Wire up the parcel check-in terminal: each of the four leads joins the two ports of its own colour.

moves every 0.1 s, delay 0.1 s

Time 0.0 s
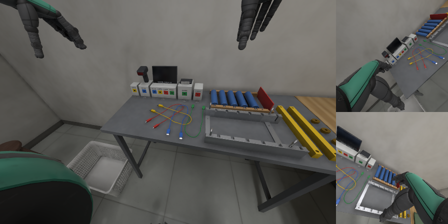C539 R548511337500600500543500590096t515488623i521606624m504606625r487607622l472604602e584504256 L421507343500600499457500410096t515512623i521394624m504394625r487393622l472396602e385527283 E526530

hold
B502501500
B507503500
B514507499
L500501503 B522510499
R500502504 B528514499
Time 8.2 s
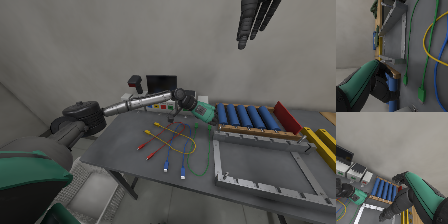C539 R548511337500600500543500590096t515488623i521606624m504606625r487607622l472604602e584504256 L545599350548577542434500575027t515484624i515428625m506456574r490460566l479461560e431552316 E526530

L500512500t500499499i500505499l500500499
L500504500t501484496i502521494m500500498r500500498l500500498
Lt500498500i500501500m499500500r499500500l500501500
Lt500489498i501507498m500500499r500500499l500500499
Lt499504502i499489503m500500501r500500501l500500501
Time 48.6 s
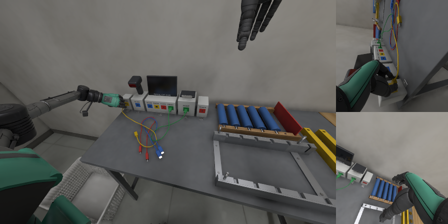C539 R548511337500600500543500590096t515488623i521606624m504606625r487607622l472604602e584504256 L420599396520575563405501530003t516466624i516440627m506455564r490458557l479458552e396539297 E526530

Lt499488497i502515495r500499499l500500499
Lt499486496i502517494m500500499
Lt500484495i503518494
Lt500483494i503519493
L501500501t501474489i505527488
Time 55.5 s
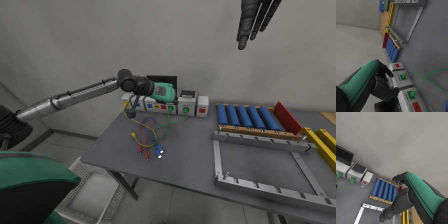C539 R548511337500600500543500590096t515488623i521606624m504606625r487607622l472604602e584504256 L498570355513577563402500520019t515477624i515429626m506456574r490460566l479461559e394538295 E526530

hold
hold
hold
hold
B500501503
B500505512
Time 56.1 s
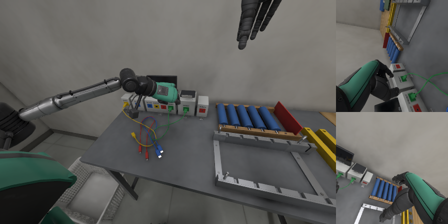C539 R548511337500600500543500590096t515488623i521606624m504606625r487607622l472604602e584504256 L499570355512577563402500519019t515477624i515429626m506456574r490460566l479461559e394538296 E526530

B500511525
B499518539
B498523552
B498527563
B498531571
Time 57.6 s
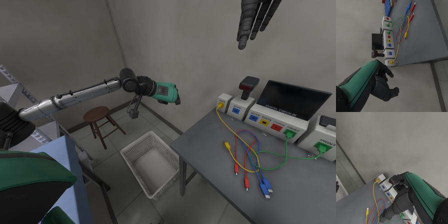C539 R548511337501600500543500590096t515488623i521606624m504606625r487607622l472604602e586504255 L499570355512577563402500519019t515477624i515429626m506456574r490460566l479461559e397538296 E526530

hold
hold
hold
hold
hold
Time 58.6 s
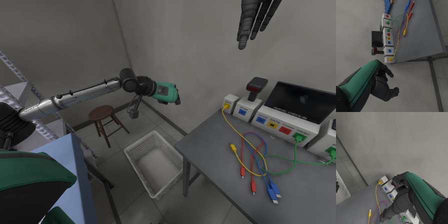C539 R548511337500600500543500590096t515488623i521606624m504606625r487607622l472604602e584504256 L499570355512577563402500519019t515477624i515429626m506456574r490460566l479461559e394538296 E526530

E460501
E426502
E393502
E367503
E354503
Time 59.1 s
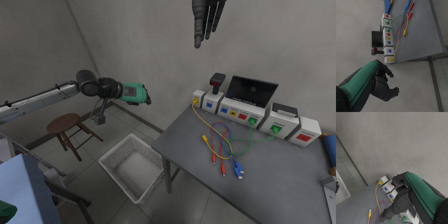C541 R513510346500600500514500599096t515488623i521606624m504606625r487607622l472604602e572504280 L461569349493577564401500489019t515477624i515429626m506456574r490460566l479461559e379537261 E509530

E353503
E366503
E392502
E427501
hold
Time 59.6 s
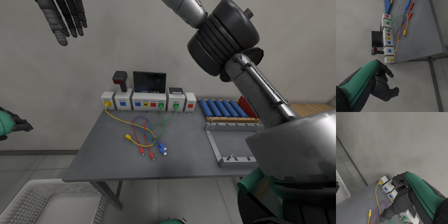C540 R435510328500600500449500586096t515488623i521606624m504606625r487607622l472604602e522504313 L392570297454577545430500429019t515477624i515429626m506456574r490460566l479461559e384538177 E469531

hold
hold
hold
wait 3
Rm500498500
Ri498500500m500481499r500489501l500498501
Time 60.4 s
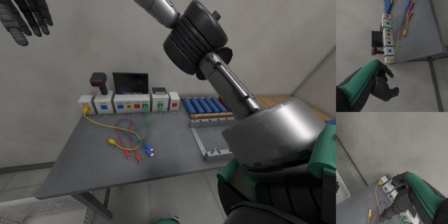C540 R426511321500600500441500581096t515488623i521606624m504606625r487607622l472604602e514504314 L386570286451577541437500423019t515477624i515429626m506456574r490460566l479461559e389538166 E464531

Ri496500500m500456485r500458494l502476507
Ri495500500m502445462r502437467l506446496
Rm502458456r503449447l507439468
Ri498500500m502482468r502476456l504462454
Rr501496479l502488463
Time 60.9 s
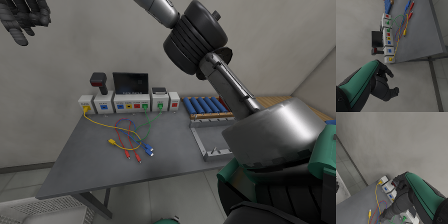C540 R426511321500600500441500581072t515488623i516604624m506545585r490540581l478542587e514504314 L386570286451577541437500423019t515477624i515429626m506456574r490460566l479461559e389538166 E464531

Rm500499494l500500483
Rm500500496r500501495l501500494
hold
R499501498499499500500
R498503496497498501500r500500499
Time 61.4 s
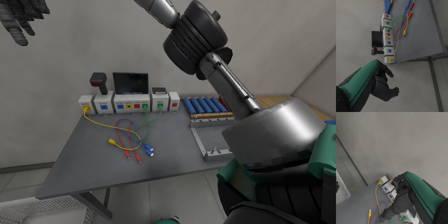C540 R426511321500600500441500581072t515488623i516605624m506544575r490540567l479539560e514504314 L386570286451577541437500423019t515477624i515429626m506456574r490460566l479461559e389538166 E464531

R496505493495496502500e502501502
R495507490493495502500e504503503
R495508487491493503500e504503504
R494509483489492504500e506504505
R493511480487491504500e505505505
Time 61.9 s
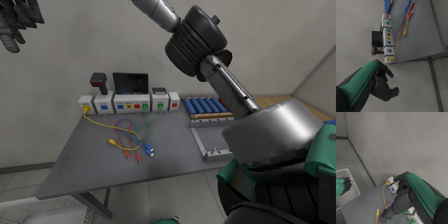C539 R423514316497599488434507575072t515488623i516605624m506544575r490540566l479539559e515505316 L386570286450577541437500423019t515477624i515429626m506456574r490460566l479461559e389538166 E464531

R492510475484491505500e505506505
R493510472482490506500e506510507
R494508469479490507500e507512509
R496504466476490507500e508509508
R498500463473491507500e510510508
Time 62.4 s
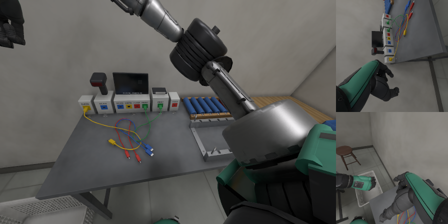C539 R419519300492590458421520558072t515488623i516605624m506544575r490540566l479539559e518509319 L386570286451577541436500423019t515477624i515429626m506456574r490460566l479461559e389538166 E464531

R499495463471491508500e510511508
R500489463468492508500e511513508
R502482465465494508500e512513508
R504479469463496507500e512514508
R505472476460498506500e512514508
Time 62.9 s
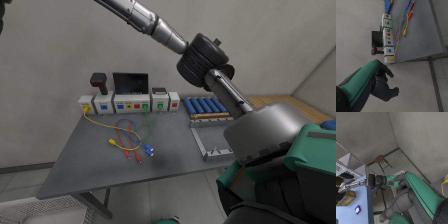C539 R419513280490553416411534532072t515488623i516606624m506544575r490540566l479539559e522514323 L386570286451577540436500423019t515477624i515429626m506456574r490460566l479461559e389538166 E464531

R505466484458501505500e514515508
R504465494456503503500e515517508
R504463503456504501500e516516507
R506467511457503498500e516514506
R506471518458504496500e515512505
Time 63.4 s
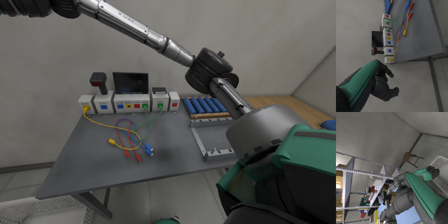C540 R421493275485482403410543506072t515488623i516605624m506544575r490540566l479539559e530521326 L386570286451577541436500423019t515477624i515429626m506456574r490460566l479461559e389538166 E464531

R503475525458505494500e516510504
R501482533458506492500e517512504
R498491540458507489500e517513504
R495501545458507486500e517512503
R494511546459507484500e517511502
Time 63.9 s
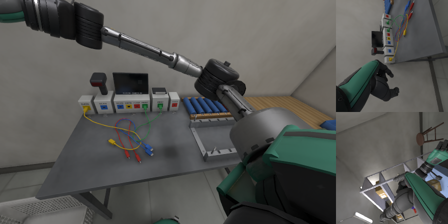C540 R421482293468425442416551481072t515488623i516605624m506544575r490540566l479539559e538527328 L386570286451577541436500423019t515477624i515429626m506456574r490460566l479461559e389538166 E464531

R494521546460508482500e518511502
R494532544461508480500e518511501
R494542540461506478500e517510501
R497549534463505477500e517508500
R499558527464504475500e517509500
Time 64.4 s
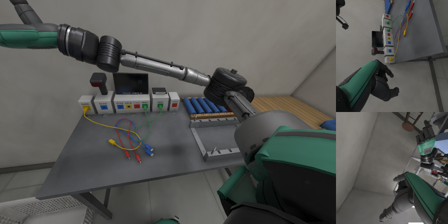C540 R416498317436423504431555453072t515488623i516606624m506544575r490540566l479539559e547532329 L386570286451577541436500423019t515477624i515429626m506456574r490460566l479461559e389537166 E464531

R503559519465503475500
R507563510466501475500e516507498
R511563502468499476500e516505498
R514561494470498476500
R516558487471497476500
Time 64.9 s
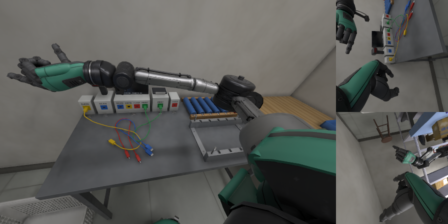C540 R419532325412472539452544424072t515488623i515606624m506544575r490540566l479539559e556536329 L386570286450577541436500423019t515477624i515429626m506456574r490460566l479461559e389538166 E464531

R519552481472496478500e513505497
R521547478473495479500e513504497
R523541485475498479500e512504497
R523538499477502478500e511505498
R524534511480506478500e510506497
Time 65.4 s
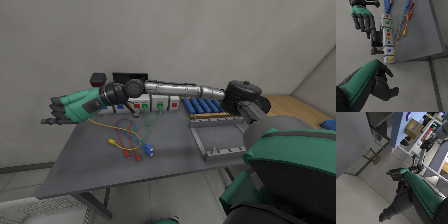C539 R430559316410526536468518407072t515488623i516606624m506544575r490540566l479539559e562540327 L386570286451577541437500423019t515477624i515429626m506456574r490460566l479461559e389538166 E464531

R524531514482508479500e509505497
R524527512484509481500e509504497
R523524510486509483500e507504498
R520520509488508485500e506503498
R517516508490507488500e505502498
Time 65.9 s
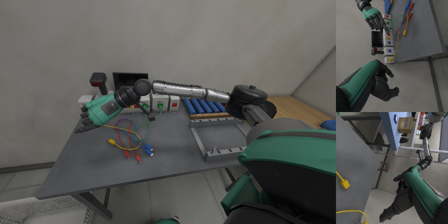C540 R443575322431564534459504409072t515488623i516606624m506544575r490540566l479539559e567542326 L386570286451577541436500423019t515477624i515429626m506456574r490460566l479461559e389538166 E464531

R514512505492505490500e504500499
R512509503494504492500e503502499
R508505502497503495500
R504502502498502497500
R501501500
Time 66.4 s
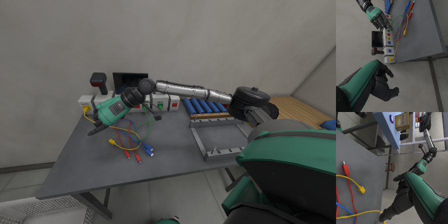C539 R450580324443576531452500413072t515488623i515606624m506544575r490540566l479539559e570543325 L386570286451577541436500423019t515477624i515429626m506456574r490460566l479461559e389538166 E464531

R500500500500500500500
hold
hold
R500511500t500504501i500496501
R500523500t500510501i500491501
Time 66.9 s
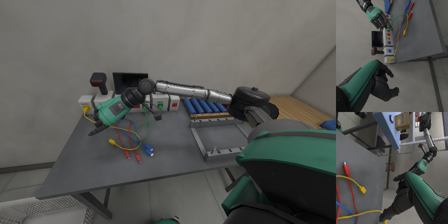C539 R450581324444577531451500413072t515488623i515605624m506544575r490540566l479539559e570543325 L386570286451577540437500423019t515477624i515429626m506456574r490460566l479461559e389538166 E464531

R500536500t500511501i500489501
R500541501t500513500i500487500
R500538500t500512500i500487500
R500529500t500513500i500487500
R500519500t500514500i500487500
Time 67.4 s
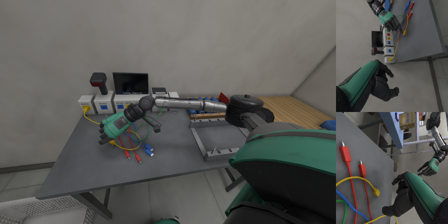C540 R450599324444577531452500413044t515506624i516586625m506544575r490540566l479539559e569549324 L386570286451577540436500423019t515477624i515429626m506456574r490460566l479461559e389538166 E464531

R500511500t500512500i500487500e499501500
R500504500t500510500i500488500
Rt500509500i500496500
Ri500496500
Rt501509498i501489498m500500499r500500499l500501499
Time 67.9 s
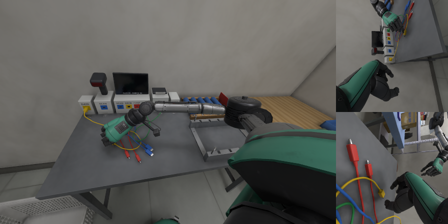C539 R450603324444577531451500413020t515523624i516571625m506544575r490540566l479539559e568551324 L386570286451577541437500423019t515477624i515429626m506456574r490460566l479461559e389538166 E464531

Rt499500500i499498500m500499500r500499500l500501500
Rt500509498i500492498m500500499r500500499
R501502499501501500500t502522493i503481493m500500497r500500497l500500498
R501505497501502500500t500498501i499503501m500501500r500501500l500500501
R502510497500502500500m500500501r500500501
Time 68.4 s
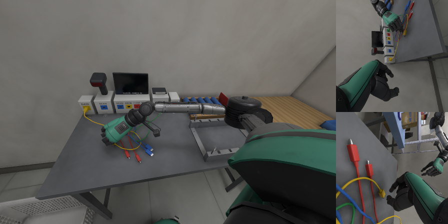C539 R450603324444576532451501413000t516539621i518554621m506544572r490540564l479539558e569551324 L386570286451577540437500423019t515477624i515429626m506456574r490460566l479461559e389538166 E464531

R502513497l500500501
R502513498
R501511499
R500508500
R499507500l501500500
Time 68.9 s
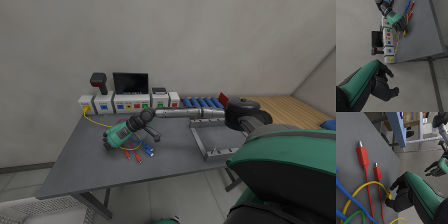C539 R451609323444576533450500414015t515525625i515568626m506544574r490540566l478539559e569553323 L386570286451577540436500423019t515477624i515429626m506456574r490460566l479461559e389538166 E464531

R500505500
hold
hold
Rt501502500i500499500
R502501501t501506500i500494500
R503501501i501494500
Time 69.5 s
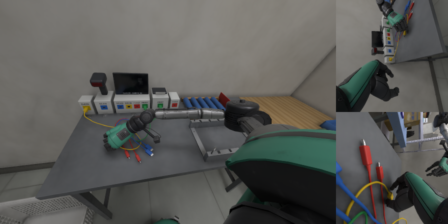C539 R451611323444576533450500414015t514526625i515568626m506544574r490540566l479539559e569554323 L386570286451577541437500423019t515477624i515429626m506456574r490460566l479461559e389538166 E464531

R503502502t501506500i501493500
Rt501506500i501492500
R502502502i501492499
Rt501506500i502489499
Rt500504500i501492499
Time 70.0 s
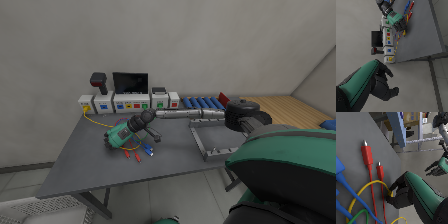C539 R451611324444576533450500414004t515534625i515563627m506544574r490540566l479539559e569554323 L386570286451577541437500423019t515477624i515429626m506456574r490460566l479461559e389538166 E464531

Rt501506498i502489497
R500503502t502512495i503483494m500500497r500500497l500500498
Rt502516494i504479492
Rt502516494m500500497r500500497l501500497
Rt502517495m500500497r500500497
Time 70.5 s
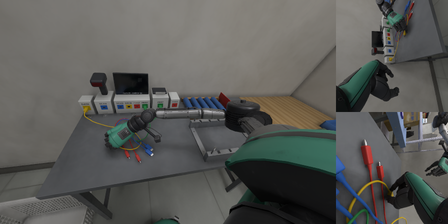C539 R451610324444576532450500414002t515535624i516561627m506544571r490540563l479540557e569554323 L386570286451577541437500423019t515477624i515429626m506456574r490460566l479461559e389538166 E464531

R502502502m500500497r500500497l501500498
R502496502500502499500m500500497r500500497l500500498
R502488502500505500500
R501480504501510501500t502514495i502482494m500500497r500501497l500500498
R502477508501514501500t501509497i501488496m500500497l500501498
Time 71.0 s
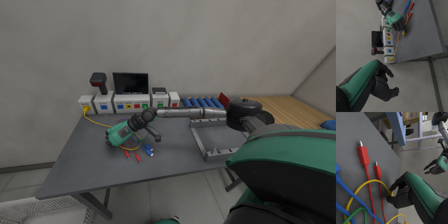C540 R452608325446576535446500416002t515535625i517560627m506544568r490540560l479540554e570552322 L386570286451577540436500423019t515477624i515429626m506456574r490460566l479461559e389538166 E464531

R504476516501518502500t501508498i500489497m500500497
R507479525502522503500t501509497i501490497m500501498r499501499l500501499
R508485536502526503500l500501499
R508492544502527503500t502511497i502489497r500502499
R508498546502527502500t502512496i502487496e500506499
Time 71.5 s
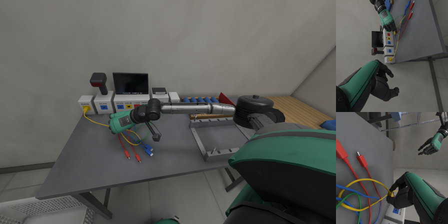C539 R455598338461573556418500442004t515534625i516560627m506545564r490541557l478541552e575548322 L386570286451577541436500423019t515477624i515429626m506456574r490460566l479461559e389538166 E464531

R506502543502525501500t502514496i502486495m500500499e495508500
R503504536502521501500t501515495i502484494r500501499l500500499e492511501
R501504529502518501500t502517495i503483494e490512501
R500505523502513501500t502518494i503482494e490510501
R499503520502508500500
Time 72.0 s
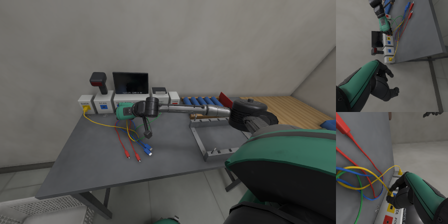C540 R458599358483570570403500477003t515534625i516560626m506545563r490543556l478541551e573552322 L386570286451577540436500423019t515477624i515429626m506456574r490460566l479461559e389538166 E464531

R499502514501504500500t501512496i502486495
R498501509t501508498i502490497
R499500505t501509497
Rm500500501r499500501l501500501
hold
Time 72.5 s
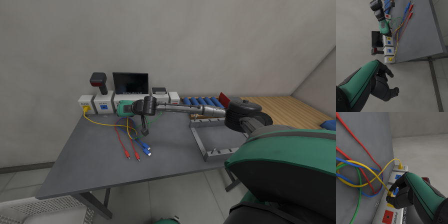C540 R457600363487569571402500482004t515534625i516560626m506545563r490543556l478541551e570554322 L386570286451577540437500423019t515477624i515429626m506456574r490460566l479461559e389538166 E464531

hold
R499501504499500498500
R498502509498501497500
R497501512
R498500512
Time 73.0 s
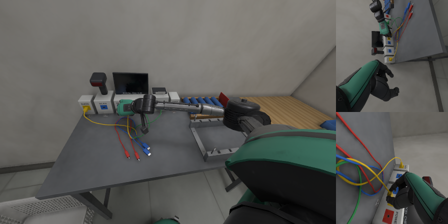C540 R457600366489570570402502483004t516534625i516560626m506545564r489543557l479541552e568553323 L386570286451577541437500423019t515477624i515429626m506456574r490460566l479461559e389538166 E464531

R499500510500500499500
R499500508
R498500506
R499500505
R499499504
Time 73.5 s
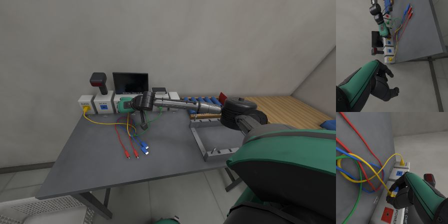C540 R456600370490571570402503483004t516534624i516560626m506545564r489543557l479541552e566553324 L386570286451577541436500423019t515477624i515429626m506456574r490460566l479461559e389538166 E464531

R500499504
hold
R500500502
Rt501512497i501489497
Rt501513496i501487496m500500499r500500499
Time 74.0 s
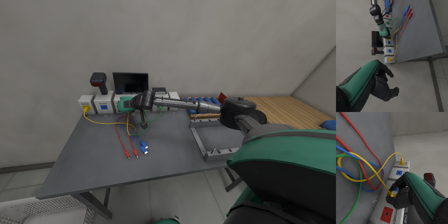C539 R456600372490571570402503483004t516534624i516560626m506545564r489543557l479541552e565553324 L386570286451577541436500423019t515477624i515429626m506456574r490460566l479461559e389538166 E464531

Rt501515496i502485495l500500499
Rt501515495i503483494
Rt501520493i503478492
R501500502t502531486i505469485m500500501
Rt504535482i508464481
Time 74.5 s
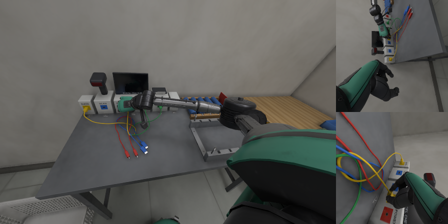C540 R456600372490571570402503483003t516535625i515560626m506545563r490543556l478541551e565553324 L386570286451577541437500423019t515477624i515429626m506456574r490460566l479461559e389538166 E464531

R503499502t504536483m500500499
R504499502t504535483m500500499
hold
R503499503
R502500503
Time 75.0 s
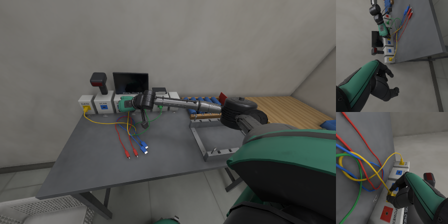C539 R457600372489571570402503482002t516535624i515560626m506545563r490543556l478541551e566552324 L386570286451577541436500423019t515477624i515429626m506456574r490460566l479461559e389538166 E464531

R501500504
R500501505
R500500505
R500500504
R500500504
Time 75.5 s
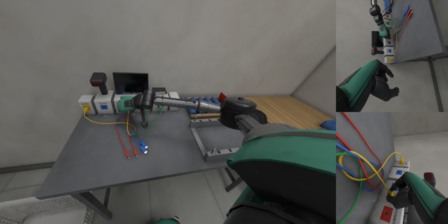C539 R456600372489571570402503482002t516535624i515560626m506545563r490543556l478541551e565552324 L386570286451577541437500423019t515477624i515429626m506456574r490460566l479461559e389538166 E464531

hold
hold
R501500505
R501500507
R502499509
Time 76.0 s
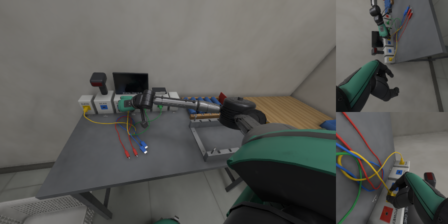C539 R456600373490571570402503482002t516535624i515559626m506545563r490543556l478541551e565552325 L386570286451577541437500423019t515477624i515429626m506456574r490460566l479461559e389538166 E464531

R502499510
R502500511
R502500512
R502500511
R502500510t502534483
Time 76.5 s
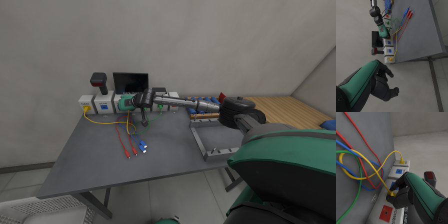C539 R456600375489571570402503482002t517535624i515559626m506545563r490543556l478541551e564552325 L386570286451577541437500423019t515477624i515429626m506456574r490460566l479461559e389538166 E464531

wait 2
R502500511
R503500512
R502500508t503534483i508463480
R502500504
R502500501
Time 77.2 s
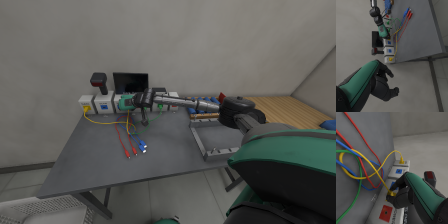C539 R456600375489571570402503482002t517536624i516560626m506545563r490543556l478541551e564552325 L386570286451577541437500423019t515477624i515429626m506456574r490460566l479461559e389538167 E464531

R502500500
R502500499
hold
hold
R501500500t503527489i506471487
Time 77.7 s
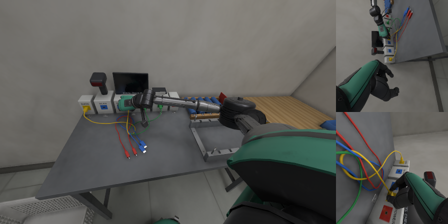C540 R456600374490570570402503482002t516535624i515560626m506545563r490543556l478541551e565552324 L386570286451577540436500423019t515477624i515429626m506456574r490460566l479461559e389538166 E464531

Rt501509497i502490497
R501499500t500499500i500501500
R501498499500501500500t500499500i500501500
R501495495499504500500t500498500i500501500
R501492491499509500500t500498500i500501500
R501490488499514500500t500495500i499504499m500500502r500499501l500499501
R500490487499518500500t500492500i499508498r500500503l501498503
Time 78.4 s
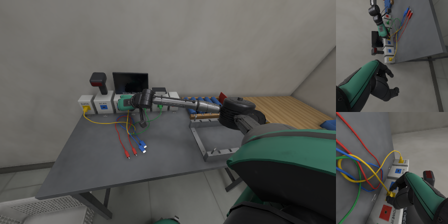C540 R456599372494571570401503488006t516533625i515564627m506545563r490543556l478541551e565553324 L386570286451577540436500423019t515477624i515429626m506456574r490460566l479461559e389538166 E464531

R499490484499522500500i500506498m500499507r500498506l501498505
R500491481499526500500i500503499m500499504r500499503l501499503e476506502
R501491477499530501500i500499500m500499507r501497504l500500502
R501491475499532501500m500500505r500498503l500500502
R502493471498533500500m500500505
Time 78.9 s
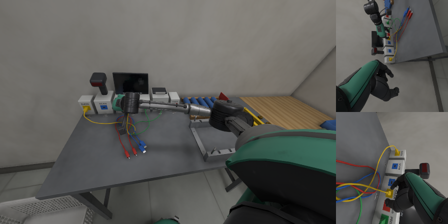C539 R458594363522572566404502529016t515525624i515570625m507544569r490541561l478539555e555557325 L386570286450577540437500423019t515477624i515429626m506456574r490460566l479461559e389538166 E464531

R503495470498534500500r500500502
R503496469499534500500l501500502
R503498470499532500500r500501502e457505492
R502499475499525500500e467494496
R499501479498517500500l500500501e475463508
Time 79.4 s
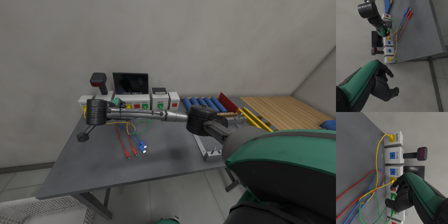C539 R461591348553574543436501577016t515525625i515569625m507543574r490540565l479539558e534562322 L386570286450577540437500423019t515477624i515429626m506456574r490460566l479461559e389538166 E464531

R501501484499514500500e479443512
R504500488499515499500e480445508
R503501486498517500500e477452500
R503503479498523501500e469452492
R505502473499530501500e464452485
